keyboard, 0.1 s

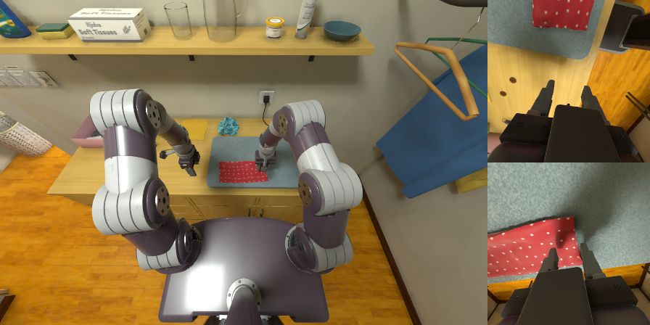R 102 727 431, 0 100 -1, 100 0 0, 46. L -233 658 389, 0 100 0, -1 0 -100, 54. Base. Head 0 57. Camera 1678, 0 84 54, 100 0 0

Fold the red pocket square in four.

R> f1 z3
